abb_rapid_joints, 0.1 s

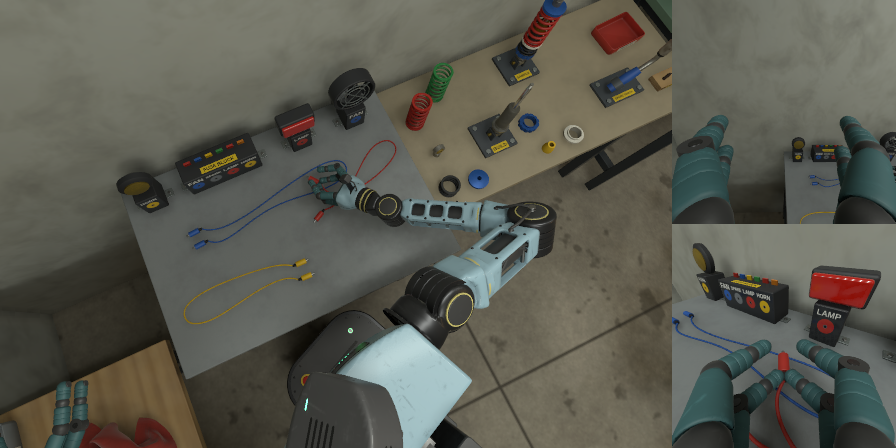R joints -50 66 10 124 139 18 10, 460 -336 74, 92 17 -36, 18 -98 0, 25, tips 19 -21 131, 19 21 131, -19 8 131, -19 -8 131. L joints 95 118 -56 141 -68 29 -81, 409 283 509, 90 -43 -7, -43 -90 3, 112, tips 19 66 131, 19 -66 131, -19 -66 131, -19 66 131. Torso joints 688. Base. Camera 161 -68 1127, 17 -19 -97, -74 -67 0
T_ROB_R: MoveAbsJ [-49.6,66.3,10.3,124.1,139.0,17.7,9.5], vmax, fine, tool0;
T_ROB_R: g_MoveTo 25.2;
T_ROB_R: Set_thumb [18.6,-20.6,131.3];
T_ROB_R: Set_index [18.6,20.8,131.3];
T_ROB_R: Set_middle [-18.6,8.4,130.8];
T_ROB_R: Set_ring [-18.6,-8.1,130.6];
T_ROB_L: MoveAbsJ [95.1,117.5,-56.1,141.1,-68.2,29.4,-80.8], vmax, fine, tool0;
T_ROB_L: g_MoveTo 111.7;
T_ROB_L: Set_thumb [18.6,66.1,131.0];
T_ROB_L: Set_index [18.6,-66.2,131.0];
T_ROB_L: Set_middle [-18.6,-66.2,131.0];
T_ROB_L: Set_ring [-18.6,66.2,131.0];
Set_torso [688.4];
Set_base [0.0,0.0,0.0];

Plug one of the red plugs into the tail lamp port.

T_ROB_R: MoveAbsJ [-29.0,65.1,-10.8,125.3,148.0,42.4,3.1], vmax, fine, tool0;
T_ROB_R: g_MoveTo 25.5;
T_ROB_R: Set_thumb [18.6,-19.9,131.1];
T_ROB_R: Set_index [18.6,21.0,131.3];
T_ROB_R: Set_middle [-18.6,-7.4,123.0];
T_ROB_R: Set_ring [-18.6,7.4,122.9];
T_ROB_L: MoveAbsJ [95.1,117.5,-56.1,141.0,-68.1,29.4,-80.9], vmax, fine, tool0;
